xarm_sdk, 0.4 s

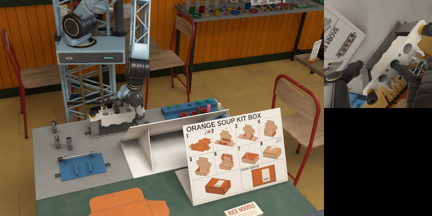R 530 233 896, -18 -20 -96, -62 -74 27, 79, tips 0 -52 176, 30 124 157, 0 50 178, -30 125 157. Base. Camera 1815 248 1786, -83 10 -55, 9 99 3
arm.set_servo_cartesian([530.4, 232.6, 895.6, 164.4, 0.4, -40.1])
arm.set_gripper_position(439)
arm.move_thumb(0.0, -52.3, 176.1)
arm.move_index(30.3, 124.4, 156.9)
arm.move_middle(0.0, 49.6, 178.3)
arm.move_ring(-30.3, 124.7, 157.0)
base.move(0.0, 0.0, 0.0)

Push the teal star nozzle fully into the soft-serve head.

arm.set_servo_cartesian([527.0, 232.3, 893.0, 164.5, 0.4, -40.2])
arm.set_gripper_position(455)
arm.move_thumb(0.0, -52.8, 176.1)
arm.move_index(30.3, 124.5, 156.8)
arm.move_middle(0.0, 51.3, 178.9)
arm.move_ring(-30.3, 124.3, 157.4)
base.move(0.1, 0.0, 0.0)
